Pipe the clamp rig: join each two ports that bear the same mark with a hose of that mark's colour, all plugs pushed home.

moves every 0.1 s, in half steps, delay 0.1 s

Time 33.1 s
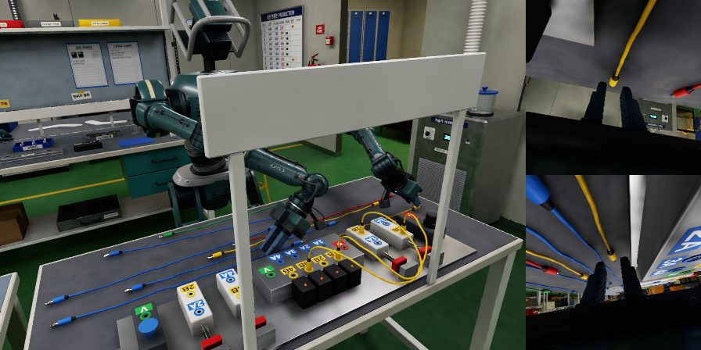C522 R494629430438572469545500410021e461557460 L621628494562572532455500589021e580570549

R497522497 L504522501
R500514500 L502516501
R500508500 L500508500
hold
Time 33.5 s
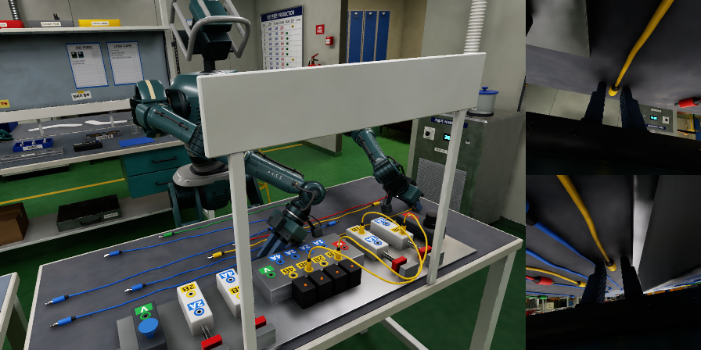C522 R493632429438572469545500411021e461560461 L622631494562572531455500589021e580571548

hold
R500508500500500500479 L500508500500500502479
hold
hold
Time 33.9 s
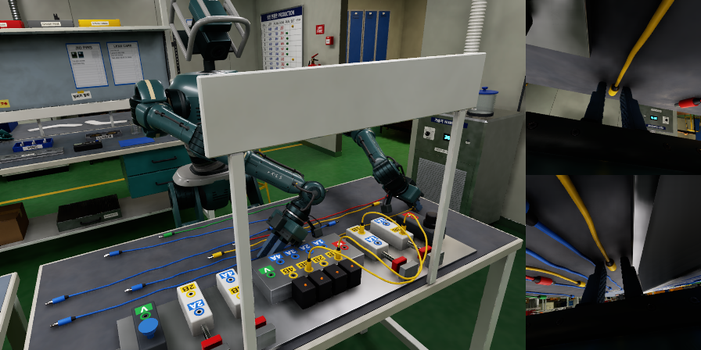C522 R493632430437571469545500411013e461560461 L622631494563572531455501589011e580571548

hold
hold
hold
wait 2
R501496498501500496500 L499498502
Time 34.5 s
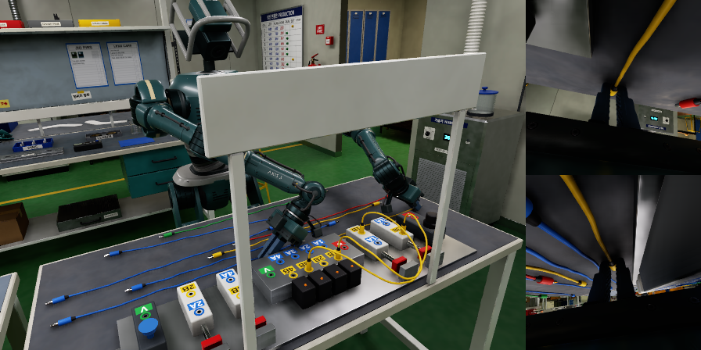C522 R493632430437571469545500411009e461560461 L622631494563572531455501589010e580571548

R501482498500502494500 L498484500499498502500
R500458498498504490500 L493460498493494504500e510476508
R491440498497508488500 L484442496487490505500
R473432492497514480500 L464434488480486509500
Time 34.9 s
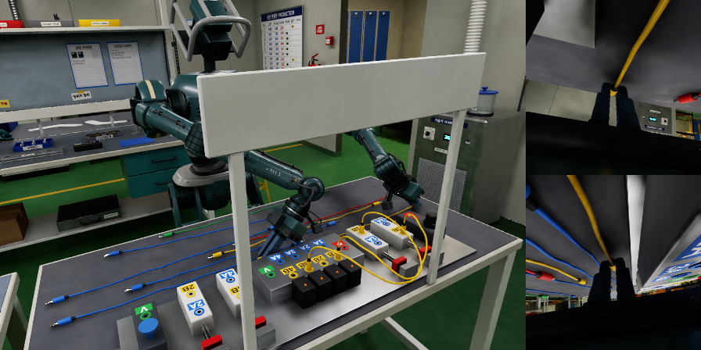C522 R492625429442575470542496409009e457552455 L620624493559575530452504587010e581568550

R455432486497518472500e411420432 L444434481472480513500e506488509
R435432481497522462500e379418429 L421432472465474515500e506482509
R422434478496526458500e356426437 L404434471461472516500e505486505
R416436478495526456500 L397434466459470517500
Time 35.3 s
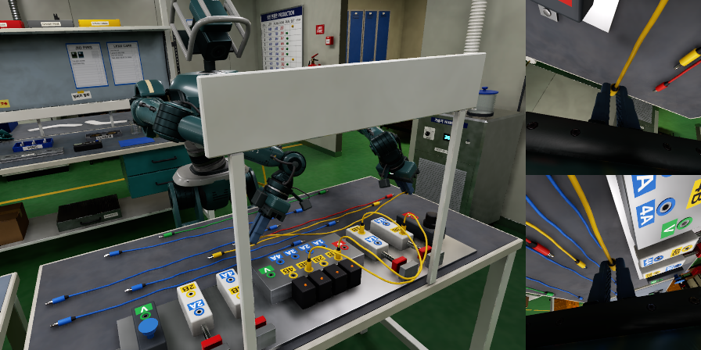C522 R480610426459587474525484405009e432536441 L604609488547586518437518575010e583564553

R416436478495526456500 L398436464457470519500
R421438472495528456500 L400438457457470519500e504480491
R426442467495528454500 L404442448457468519500e504470483
R433448457495528454500 L411450432456468521500e499478471
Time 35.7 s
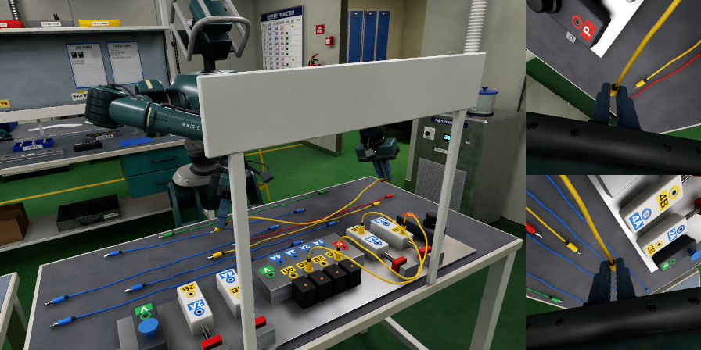C522 R463597420485596476499476403009e398528439 L583596480533594499419529551010e583561551

R442454449495528454500 L413456417454468522500
R447460443494528452500 L419458409453468520500
R448462443494528452500 L423458406453468520500
R450462442494528452500 L424460404453468520500
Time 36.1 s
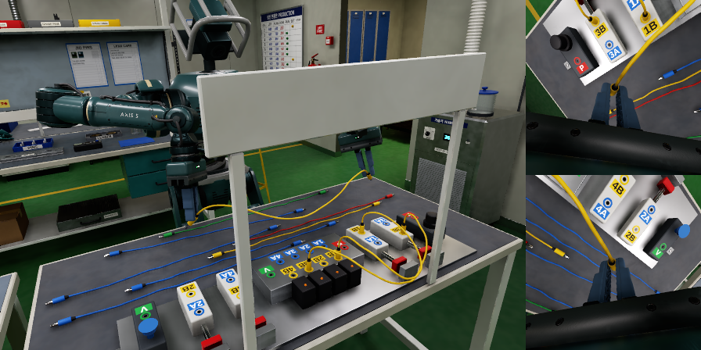C522 R453589410510596473473476407009e372531446 L568588464523595477407528525010e580562541

R456464441495528456500 L426464401455468519500
R467474442497528462500 L431474398462468520500
R480482443499528465500 L436482394468470518500
R490490445502526468500e486508510 L440490391474470519500
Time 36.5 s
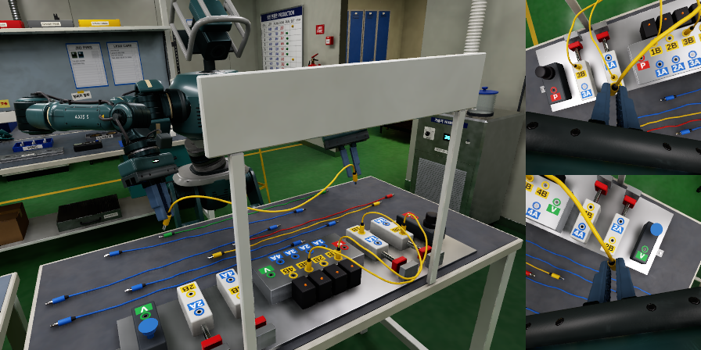C522 R444581397534587464446487417010e359536453 L551580440517586452401515492010e572565526

R499498447504524474500e498502500 L443496389478472518500e443502422
R515510453506520482500 L448510391485476514500e433504424
R531528459507516488500 L452526399491482513500e429508429
R547550474504510493500 L457552418496490507500
